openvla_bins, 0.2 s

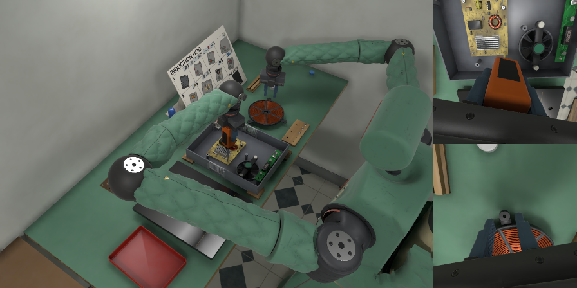R 251 -234 1850, -1 66 75, 97 19 -16, 32. L 48 -35 1505, -1 66 75, 66 57 -50, 42. Base. Camera 1289, 0 -66 -75

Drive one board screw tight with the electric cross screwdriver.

128 128 128 128 128 128 74 128 128 128 128 128 128 74 128 128 128
